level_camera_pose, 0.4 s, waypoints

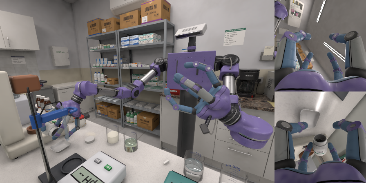R -443 345 584, -49 74 -46, -65 -66 -38, 98, tips 0 -68 179, 68 0 179, 3 50 180, -49 -4 180. L 144 66 436, -74 -57 34, -25 -23 -94, 91, tips 0 55 179, 55 0 179, -1 -56 179, -54 0 178. Camera 446, -1 24 97, 100 3 0
R389586396451574454435434462098t500500500i500500500m500500500r500500500 L536517359426443534475477406091t500500500i500500500m500500500r500500500

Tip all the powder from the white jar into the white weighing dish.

R390589394448571452463431439084t500499500m497493499r506504498 L536516359426443534475477406091t500501500
